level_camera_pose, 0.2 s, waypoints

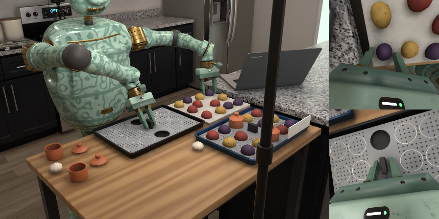R -79 563 1190, 37 83 -42, -75 0 -66, 30. L 204 565 1559, 7 98 -16, -91 0 -40, 54. Base. Camera 596, -1 39 92, 100 3 0
R480641547537583458425500434030 L551641640507598484409500460054 B500500500

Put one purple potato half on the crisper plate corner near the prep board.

L551641640507598484409500460041
